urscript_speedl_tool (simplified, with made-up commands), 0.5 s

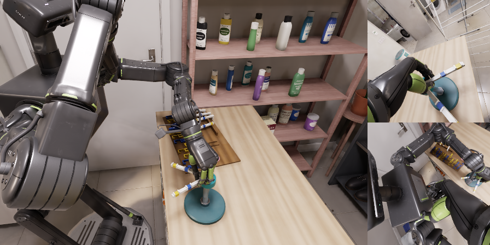R -247 231 541, -82 57 12, 51 60 62, 49, tips 15 15 124, 21 79 125, 4 79 125, -12 80 122, -27 82 110. L 64 590 499, 2 100 -8, -60 7 80, 6, tips 15 -36 124, 24 -56 126, 7 -57 125, -10 -43 56, -22 -42 51. Base. Camera 759, 1 59 81, 100 -2 0

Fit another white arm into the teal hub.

right: speedl(in_tool([0.000, 0.000, 0.000, 0.00, 0.00, 0.00]), a=5)
right: rq_move(123)
right: set_thumb([0.000, 0.000, 0.000])
right: set_index([0.000, 0.000, 0.000])
right: set_middle([0.000, 0.000, 0.000])
right: set_ring([0.000, 0.000, 0.000])
right: set_little([0.000, 0.000, 0.000])
left: speedl(in_tool([0.000, 0.001, 0.006, 0.00, 0.00, 0.00]), a=5)
left: rq_move(213)
left: set_thumb([-0.005, 0.053, 0.016])
left: set_index([0.007, -0.037, 0.009])
left: set_middle([0.001, -0.029, 0.006])
left: set_ring([0.000, 0.001, 0.002])
left: set_little([0.000, 0.000, 0.000])
set_base([0.000, 0.000, 0.000])
